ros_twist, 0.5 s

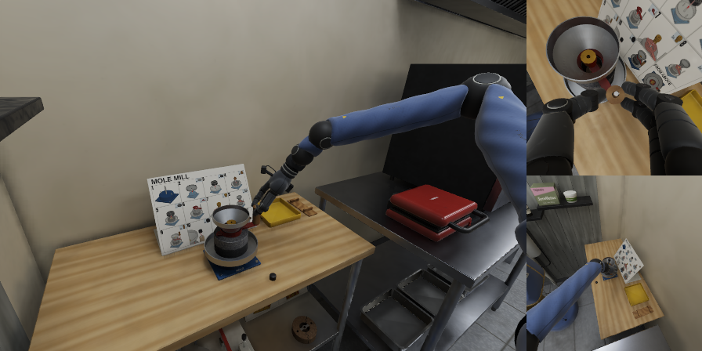R 827 -122 198, 32 43 -84, 81 -59 1, 24, tips 0 -24 176, 15 21 178, -15 22 178. Base. Camera 146 287 666, 78 -49 -39, -51 -86 5

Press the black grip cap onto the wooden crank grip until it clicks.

twist: {linear: {x: -0.012, y: 0.001, z: 0.102}, angular: {x: -0.02, y: 0.02, z: -0.02}}
gripper: {position: 0.040}
thumb: {thumb_x: 0.000, thumb_y: -0.014, thumb_z: 0.000}
index: {index_x: 0.000, index_y: 0.019, index_z: 0.000}
middle: {middle_x: 0.000, middle_y: 0.016, middle_z: 0.000}
cmd_vel: {linear: {x: 0.000, y: 0.000}, angular: {z: 0.000}}
